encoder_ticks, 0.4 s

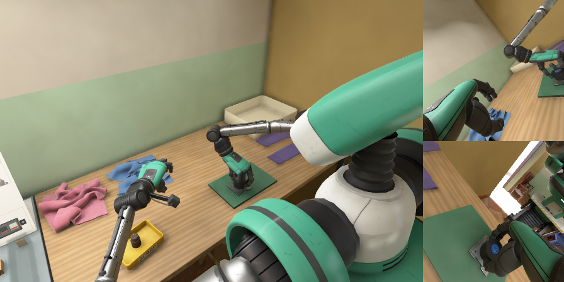R joints 91 9 -99 57 104 -113 -156, 487 -81 848, 0 -1 -100, -90 -43 1, 41, tips 15 17 124, 24 72 125, 6 73 125, -10 40 66, -21 39 59. L joints 22 71 -22 116 97 -22 -28, 532 201 963, 44 -38 -81, -60 55 -58, 46, tips 15 -16 124, 24 -77 125, 6 -77 125, -10 -40 66, -22 -39 59. Torso joints 234. Base. Camera -84 403 1530, 71 -44 -55, -54 -84 -2
3081,2155,924,2695,3231,767,273,41,15,17,124,24,72,125,6,73,125,-10,40,66,-21,39,59,2300,2859,1802,3373,3150,1794,1731,46,15,-16,124,24,-77,125,6,-77,125,-10,-40,66,-22,-39,59,234,0,0,2048

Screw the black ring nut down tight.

3024,2259,1032,2726,3331,892,674,24,19,63,106,21,48,118,5,50,116,-10,40,61,-20,39,56,2301,2857,1802,3371,3151,1793,1730,47,15,-15,124,24,-77,125,6,-78,125,-10,-40,66,-21,-39,59,234,0,0,2048
